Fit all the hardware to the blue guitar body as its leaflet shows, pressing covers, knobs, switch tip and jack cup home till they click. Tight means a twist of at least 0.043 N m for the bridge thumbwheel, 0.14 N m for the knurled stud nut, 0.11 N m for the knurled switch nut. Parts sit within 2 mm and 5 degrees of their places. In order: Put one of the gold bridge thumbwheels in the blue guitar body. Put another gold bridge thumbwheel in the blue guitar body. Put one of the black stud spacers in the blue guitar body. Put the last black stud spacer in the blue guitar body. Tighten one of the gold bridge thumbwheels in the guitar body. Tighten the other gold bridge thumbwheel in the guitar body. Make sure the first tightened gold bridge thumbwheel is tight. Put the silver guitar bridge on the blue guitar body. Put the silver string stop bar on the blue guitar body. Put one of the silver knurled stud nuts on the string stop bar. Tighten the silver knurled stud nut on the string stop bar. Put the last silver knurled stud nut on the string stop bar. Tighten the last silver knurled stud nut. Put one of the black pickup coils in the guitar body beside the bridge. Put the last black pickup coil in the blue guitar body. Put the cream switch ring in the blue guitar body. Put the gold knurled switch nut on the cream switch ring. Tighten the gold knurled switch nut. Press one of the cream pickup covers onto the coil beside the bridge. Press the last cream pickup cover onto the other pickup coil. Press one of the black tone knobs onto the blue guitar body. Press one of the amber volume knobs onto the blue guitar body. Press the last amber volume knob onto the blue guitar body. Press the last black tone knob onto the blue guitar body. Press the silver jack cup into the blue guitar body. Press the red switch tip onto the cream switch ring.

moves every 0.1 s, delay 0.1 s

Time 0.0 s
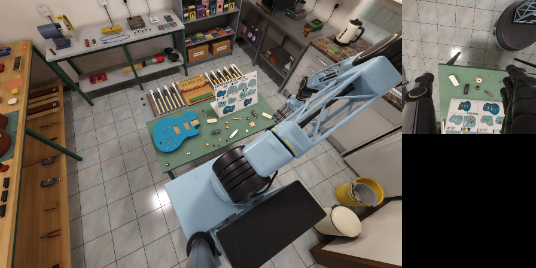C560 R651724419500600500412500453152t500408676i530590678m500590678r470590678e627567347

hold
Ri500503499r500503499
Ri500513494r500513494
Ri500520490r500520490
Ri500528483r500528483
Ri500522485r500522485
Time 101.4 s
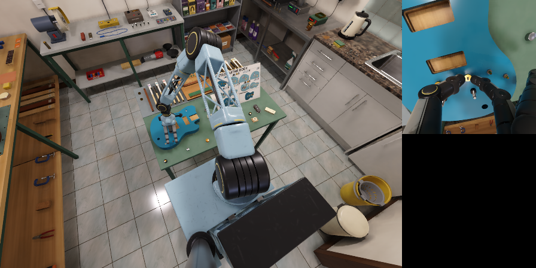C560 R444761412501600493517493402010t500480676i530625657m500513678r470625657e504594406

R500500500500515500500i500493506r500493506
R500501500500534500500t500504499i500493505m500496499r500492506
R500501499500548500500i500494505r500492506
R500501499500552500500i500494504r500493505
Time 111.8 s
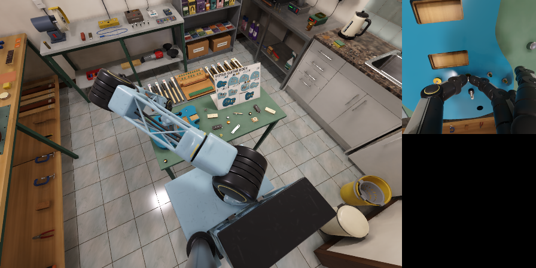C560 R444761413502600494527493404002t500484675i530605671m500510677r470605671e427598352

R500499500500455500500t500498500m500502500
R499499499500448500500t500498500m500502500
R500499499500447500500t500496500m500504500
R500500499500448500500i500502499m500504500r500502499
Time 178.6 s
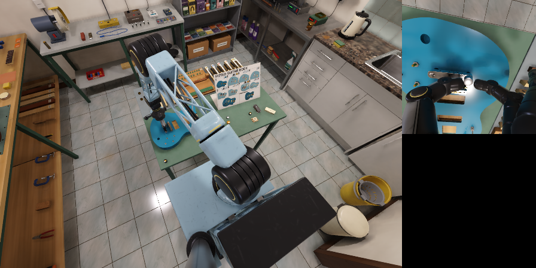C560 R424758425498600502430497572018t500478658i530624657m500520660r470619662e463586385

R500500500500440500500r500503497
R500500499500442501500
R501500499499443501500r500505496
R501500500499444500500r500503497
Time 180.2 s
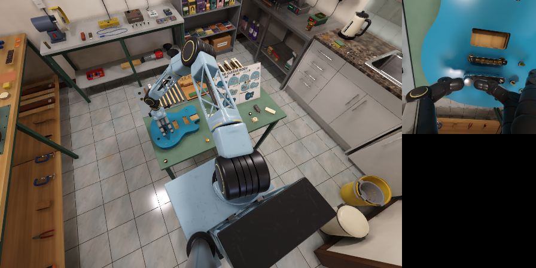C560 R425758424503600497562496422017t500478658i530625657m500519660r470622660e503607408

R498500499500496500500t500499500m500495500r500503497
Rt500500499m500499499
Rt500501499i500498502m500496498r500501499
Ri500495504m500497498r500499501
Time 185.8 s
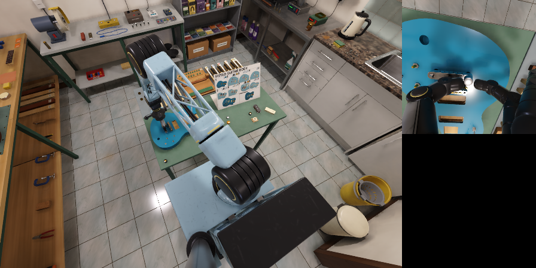C560 R425759425498600502432497573018t500478658i530625657m500520660r470625657e460586383

R500500499499439500500
R500500500499439500500
R501500500499440501500
R500500499499441501500
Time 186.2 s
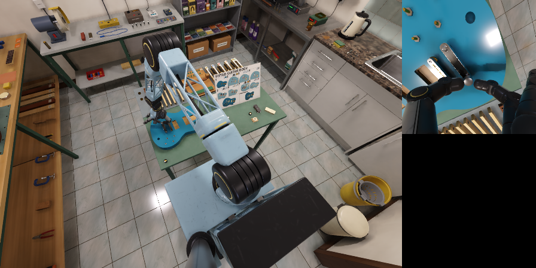C560 R424759425497600500400497494018t500478658i530625657m500520660r470625657e471588392

R501500499499443500500
R500500500500444500500
R500500500500445501500
R501500499499446501500
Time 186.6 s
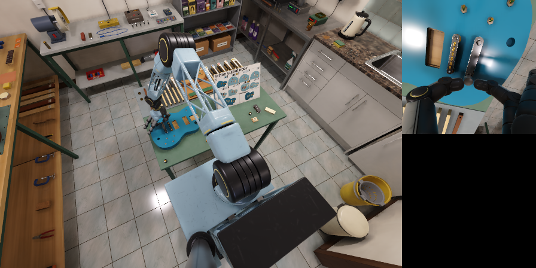C560 R424758424498600497436497423018t500478658i530625657m500520660r470625657e482592398

R501500500499447500500
R501500501500448500500
R500501500500449500500
R501500500500450500500
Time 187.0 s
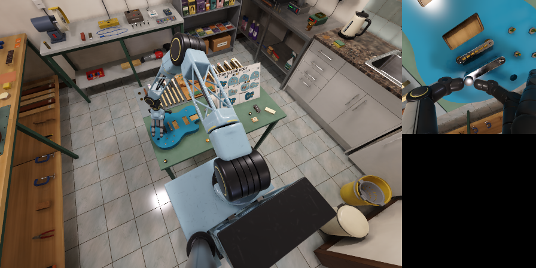C560 R425758424501600496507496400018t500478658i530625657m500520660r470625657e491597403

R501500499500451500500
R501500500500459500500t500503500m500496500e516511507
R500500500500475500500t500505500m500495500
R500500500500490500500m500495500
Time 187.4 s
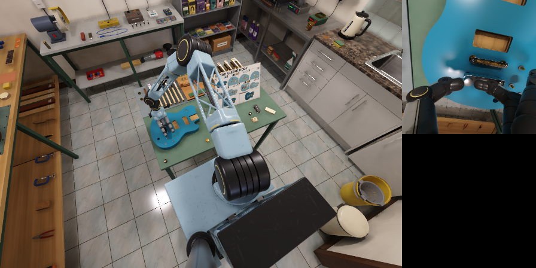C560 R425758425503600497565496424015t500479658i530625657m500518660r470625657e496602406

Rt500499500m500495500
Rt500500499m500498499
Rt500501498i500496503m500496497r500495504
Ri500494505m500498498r500493506
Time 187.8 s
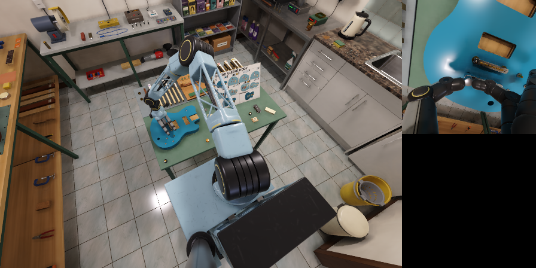C560 R425758424503600497568496427012t500479658i530625657m500515661r470625657e496602406

Rt500503499i500493506m500497498r500493506
R499500500500502500500i500492506r500493505
R499500499500518500500i500493505r500493505e487491494
R499500499500536500500e480486491
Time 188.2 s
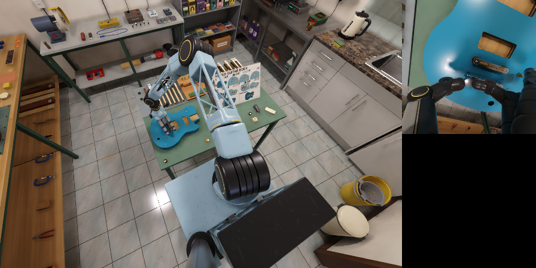C560 R425758425503600497566496425012t500480658i530616664m500516660r470616664e494601405

R499500499500547500500i500496503r500496503
R499500500500551500500
R500501500500552500500
R500500500500553500500
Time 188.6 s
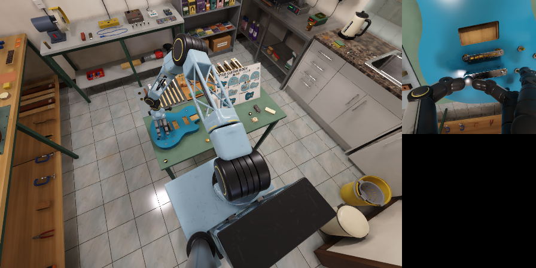C560 R424759424500600496505496400013t500480658i530611667m500516660r470611667e487595401

R500500500500553500500
R500501500500554500500
R499500501500555499500
R499500501500556499500
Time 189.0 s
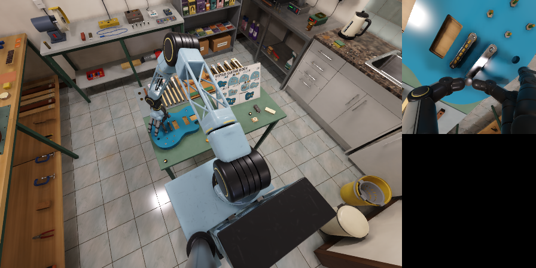C560 R424759424498600497434496425013t500480658i530611668m500516660r470611668e479591396

R500500501500557499500
R500500501501559500500
R500500501501560500500
R500500501500561500500
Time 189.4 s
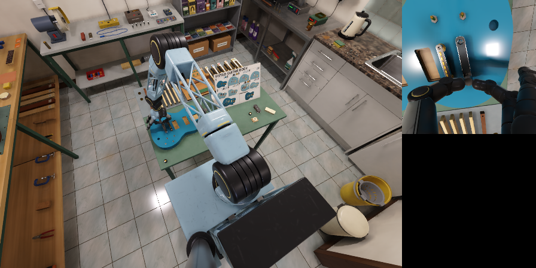C560 R424759425497600499400497498013t500480658i530611668m500516660r470611668e468587389

R500500501500561499500
R500500501500557499500
R500500501501548499500
R501500501501540500500
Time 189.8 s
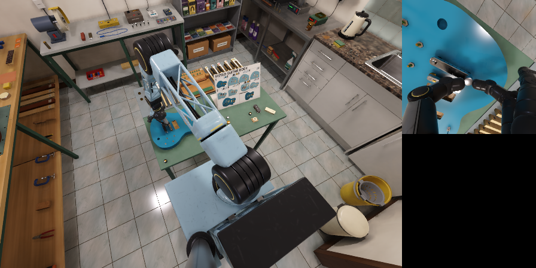C560 R425759425498600501432498573013t500480658i530611668m500516660r470611668e457586382

R501500501501539500500
R501501501500547500500
R500501500500555500500
R500501500500559499500
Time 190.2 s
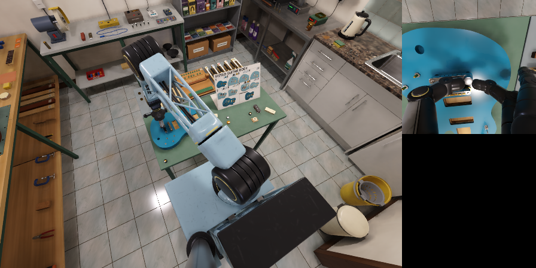C560 R425759425500600503488497599013t500479659i530611668m500516660r470611668e449587375

R500501500501559499500
R500501500501557499500
R500501500501556500500
R500501501500554500500
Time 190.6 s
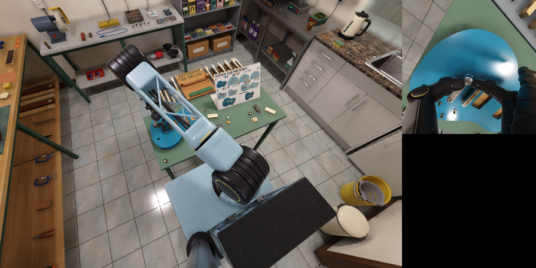C560 R425759425502600502565497576013t500479658i530611668m500516660r470611668e439591366

R501501500500553499500
R501501499500551499500
R501500499501551499500
R501500499500551500500m500497499
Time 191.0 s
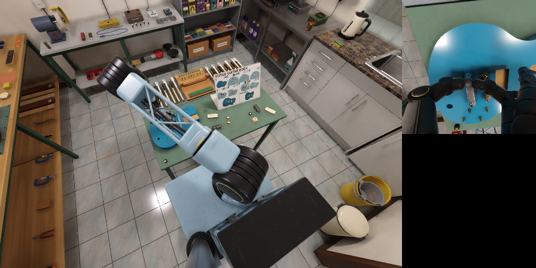C560 R425759425504600500599496510012t500480658i530611668m500515660r470611668e432596358

R500501499500550500500
R500501499500549500500
R500501499500540499500t500501499m500499499
R500501500500523499500t500499500m500499500
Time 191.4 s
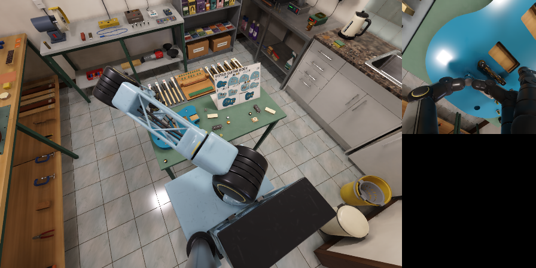C560 R425759425503600497582496443012t500480658i530611668m500515660r470611668e427600353

R500500500500498500500m500501500
R501500500500473500500
R501500500500456500500t500498500m500502500e508490509
R500500500500451500500t500497500i500503498m500504500r500503498
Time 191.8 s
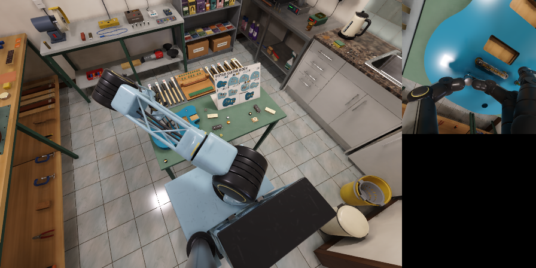C560 R425759425504600498588496453013t500479658i530611668m500516660r470611668e429599355

R500500500500450500500t500497500m500503500
R500500500500450500500t500498500i500504497r500504497
R501499501499450500500t500501500i500507494r500507495
R500499501499449500500i500509493r500509493
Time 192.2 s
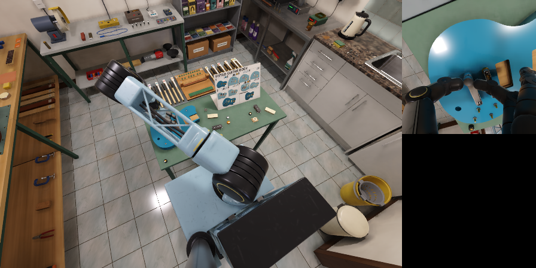C560 R425759425504600501597496523019t500477658i530614666m500519660r470614665e434594361

R500500501499448501500i500508493r500508494
R499500500500447501500i500506496r500505495
R500499500500446501500
R500500499500445500500r500501499
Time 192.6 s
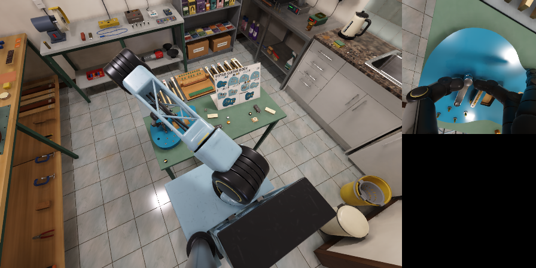C560 R425759425502600503555496583018t500478658i530623658m500519660r470623659e442589369

R500500501499444500500i500501499r500503497
R500500501499443500500r500503497
R500499501499442500500r500505496
R500500499499440501500
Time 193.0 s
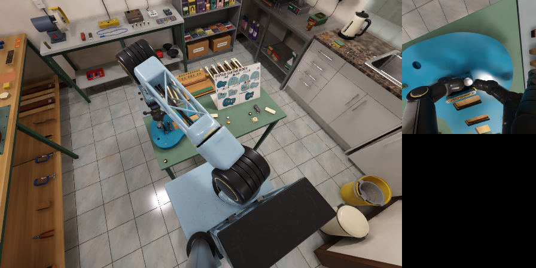C560 R425759425500600503478497597018t500478658i530624657m500519660r470620661e452587378

R499500499499439501500r500505496
R500500500499439501500r500504496
R500499500500439500500r500502498
R500500500500439500500
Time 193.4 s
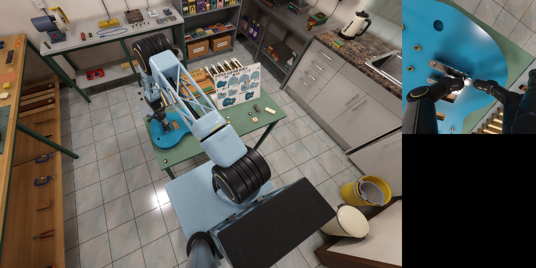C560 R424759425497600501411497545018t500478658i530625657m500519660r470624657e464587387

R500500499499440500500
R501500500499441500500e529507519
R501500500499442501500
R501500499499444501500
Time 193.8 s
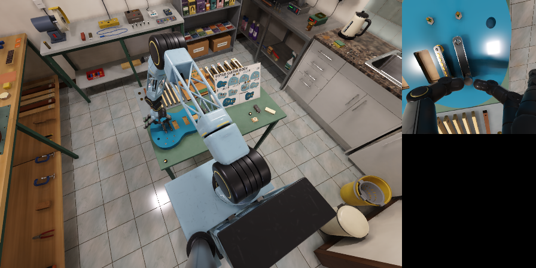C560 R424759424498600498408497462018t500478658i530625657m500519660r470625657e475589394

R501500500499445500500
R501500500500446500500
R500500500500447500500
R500500500500448501500
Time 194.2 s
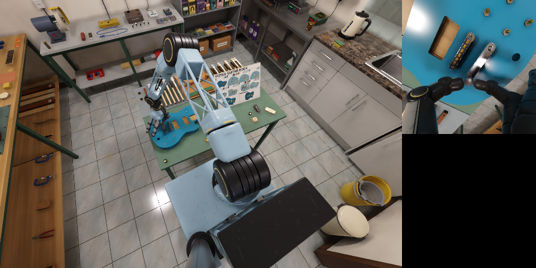C560 R425759424499600496462496407018t500478658i530625657m500519660r470625657e485594400

R500500500499448501500
R501501500499449500500
R501500500500450500500
R500500499500454500500t500502500m500498500
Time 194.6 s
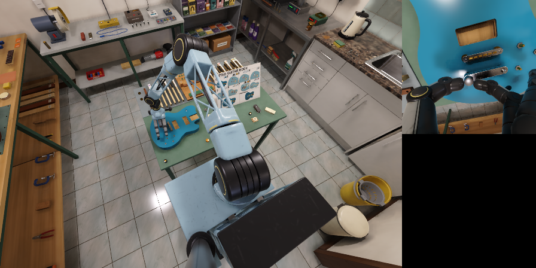C560 R425759424502600496535495406018t500478658i530625657m500519660r470625657e492599404

R501500500500469500500t500505500m500495500
R500500500500485500500m500495500
Rt500505500m500495500
R500500499500499500500t500500499m500498499r500499501
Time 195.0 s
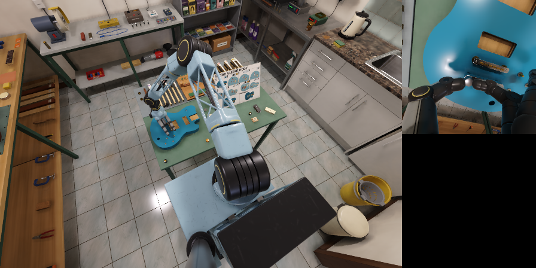C560 R425758425503600497568496427012t500481659i530625657m500517661r470625657e494601405

Rt500501498i500495504m500496497r500495504
Ri500494506r500493506
Ri500493506m500497498r500493506
Ri500493506r500492506
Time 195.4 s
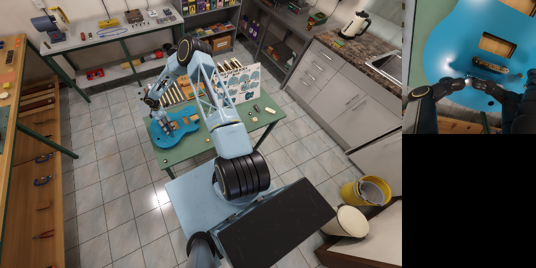C560 R425759424503600497568496427012t500480658i530621660m500516660r470620661e494601405

R500500499500511500500
R500500499500529500500i500495503r500495503
R499500499500544500500i500498502r500496502
R499500499500550500500i500498501
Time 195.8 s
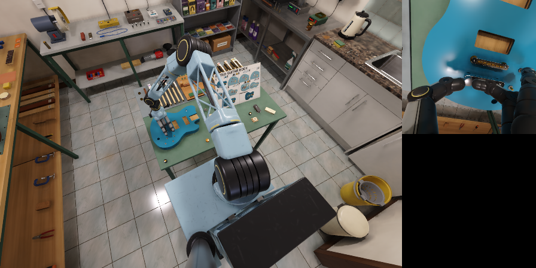C560 R425759424502600496547496412012t500480658i530613666m500516660r470612666e492598404

R499500500500551500500i500497501r500499501
R499500500500551500500i500502498
R499500500500551500500
R499500500500551499500
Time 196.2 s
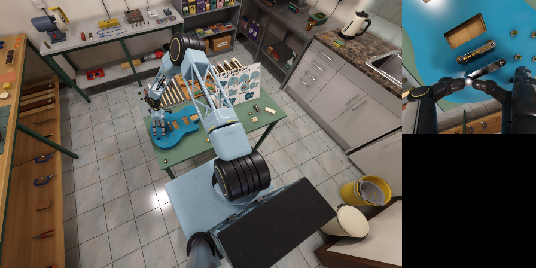C560 R425759424499600496476496403013t500480658i530609670m500516660r470611667e485594400

R499500501500552499500
R499500501501553499500
R500500501501555500500
R500500501501557500500
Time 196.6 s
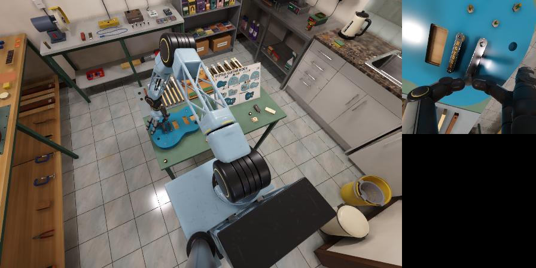C560 R424759424498600497416497446013t500480658i530612668m500516660r470611667e475589394

R500500501500558500500
R500500501500559499500
R500500501500560499500
R500500500500560500500
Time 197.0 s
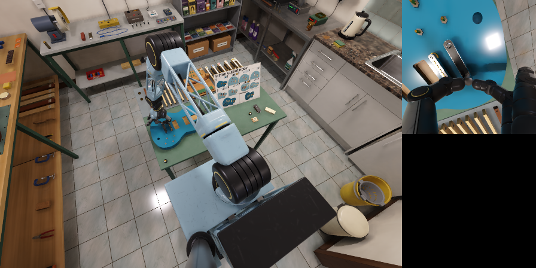C560 R424759425497600500404497526013t500480658i530612668m500516660r470611667e464587387

R501500500501561500500
R501500500501561499500
R500500500500561499500
R500500500500561500500
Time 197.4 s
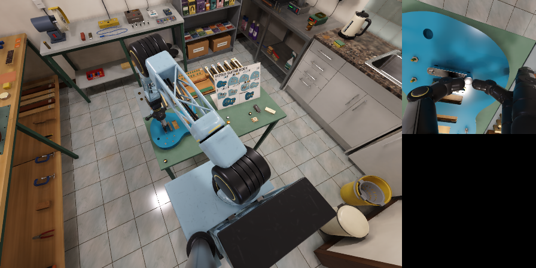C560 R425759425499600502458497591013t500480658i530612668m500516660r470611667e453587378

R500500500501560500500
R500500500501559499500
R499500500500558499500
R500500500500557499500
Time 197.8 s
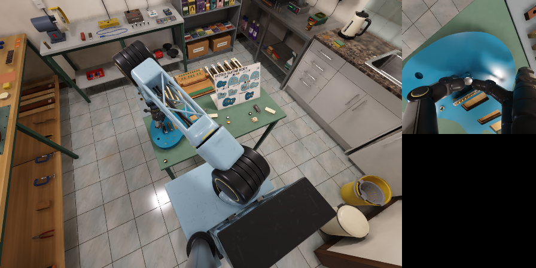C560 R425759425502600502542497591012t500480658i530612668m500515660r470611667e442589369

R501500500501555500500
R501501500501553500500
R501501499500551499500t500503499
R501501499500551499500
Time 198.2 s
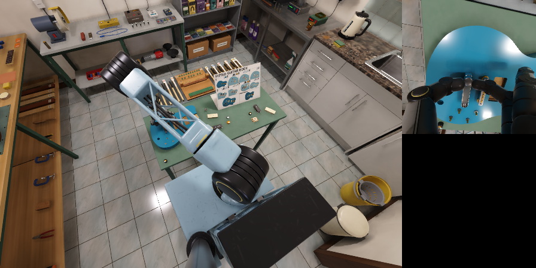C560 R425759425503600501594497535012t500480658i530612668m500515660r470611667e434594361

R501501499500551499500
R501500499501550500500t500502499
R501501500500549500500
R501501500500545500500i500503497m500498499e485517482
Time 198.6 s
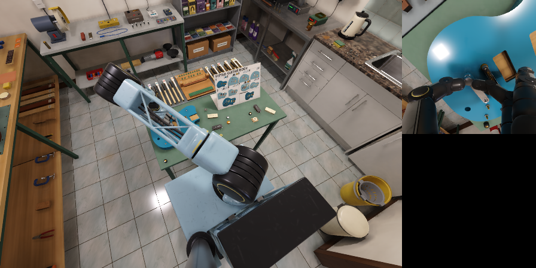C560 R425759425503600499593496464012t500480658i530612668m500516660r470611667e429599355

R500500500500530499500t500501500i500501499m500499500
R500500499500510499500t500499500i500501500m500501500e497503496
R501501500500483500500e511489514
R501500501500462501500t500498500m500501500
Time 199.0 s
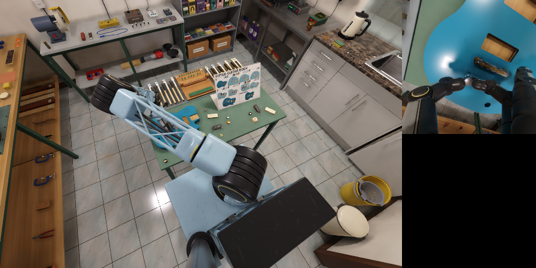C560 R425759425503600497577496436013t500480658i530610669m500516660r470611667e428600353

R501500501500451500500t500497500i500504497m500503500r500503498
R500499500500449500500i500503498
R500500499500448500500t500499500i500507495r500507495
R501499501500447500500i500508494r500508494
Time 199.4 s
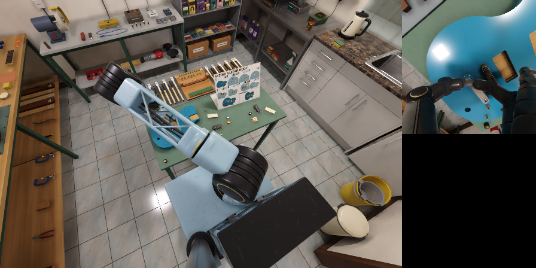C560 R426759425504600500600496499018t500477658i530614666m500519660r470613666e434595360

R500500501499446500500t500501500i500508494m500501500r500508493
R499500500499445500500i500506495r500507495
R500500500499445500500
R500499500500443501500
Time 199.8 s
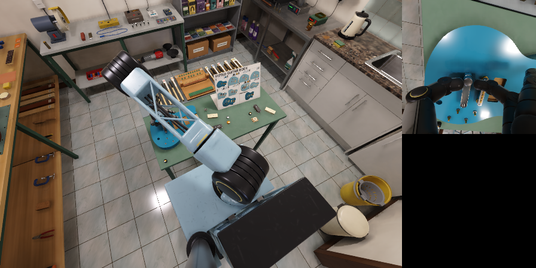C560 R425759425503600502572496569018t500478658i530623659m500519660r470623659e441590367

R500499500500442501500i500501499r500501499
R500499501499442500500
R500500501499442500500i500501499
R500500500499441500500
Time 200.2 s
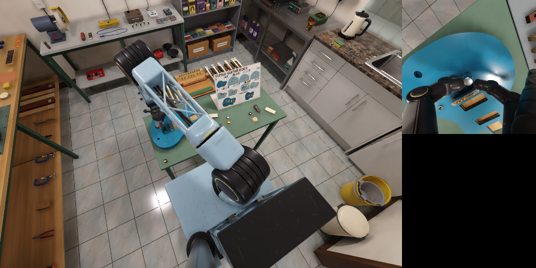C560 R425759425501600503497497600018t500478658i530624658m500520660r470624657e451587376

R500500500499441501500
R500500500499442501500
R500500500499442501500
R500500499500442500500
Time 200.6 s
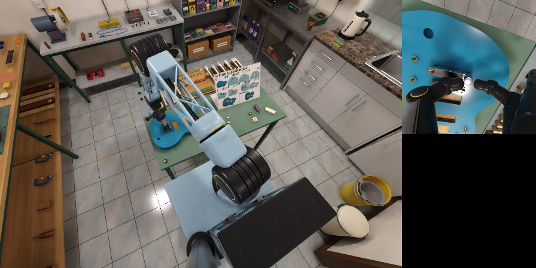C560 R425759425498600502423497564018t500478658i530625657m500520660r470624657e462587385

R500500499500442500500
R500500499499441500500
R501500500499442500500
R501500500499443501500
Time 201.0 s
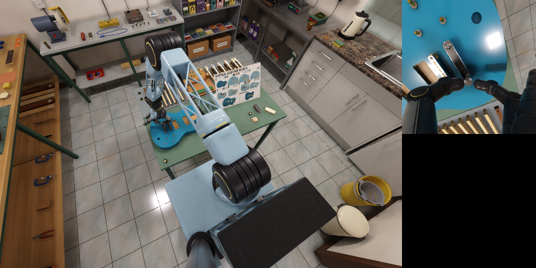C560 R424759425498600499401497485018t500478658i530625657m500520660r470624657e473589393

R501500499499444501500
R501500500500445500500
R501500500500446500500
R500500500499448500500
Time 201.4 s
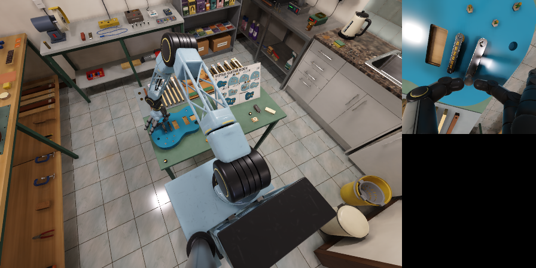C560 R425759424499600497442497419018t500478658i530625657m500520660r470624657e483593399

R500500500499449500500
R500500500500459501500t500504500m500497500
R500500499500476501500t500505500m500495500
R500500499500491500500t500505500m500495500
